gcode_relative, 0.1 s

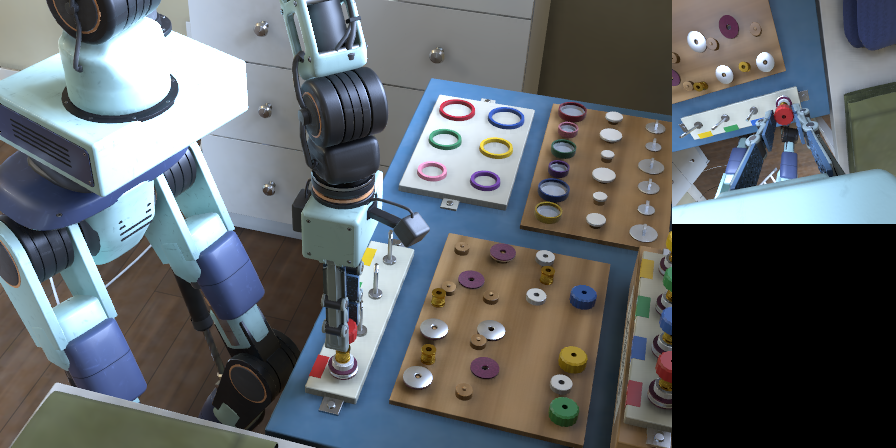R 449 -63 94, 0 0 -100, 36 -93 0, 31. Base. Camera 949 -699 873, -49 61 -62, 78 63 0

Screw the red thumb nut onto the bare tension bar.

G91 G1 X0.3 Y0.1 Z-2.5 A0.0 B0.0 C0.0 S19.1
